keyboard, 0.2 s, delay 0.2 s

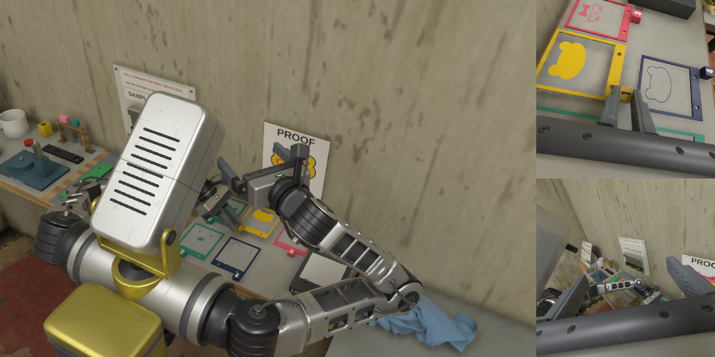R -9 526 686, -49 7 87, 87 3 49, 110. L -55 992 954, 66 68 -32, -44 0 -90, 16. Camera 1026, 3 64 76, 100 -4 0

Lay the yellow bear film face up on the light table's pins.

L> d24 r21 s29 x6
